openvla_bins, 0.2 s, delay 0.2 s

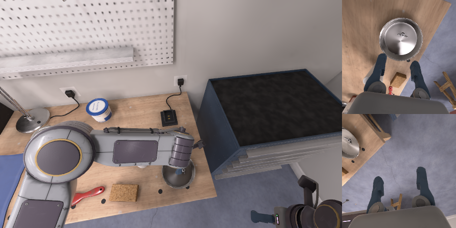R 250 263 338, 0 56 83, 96 22 -15, 72. L 24 184 531, -1 57 82, 15 81 -56, 52. Base. Camera 690, 0 -57 -83

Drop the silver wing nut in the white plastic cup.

128 128 128 128 128 128 255 130 134 136 128 128 128 185 128 128 128
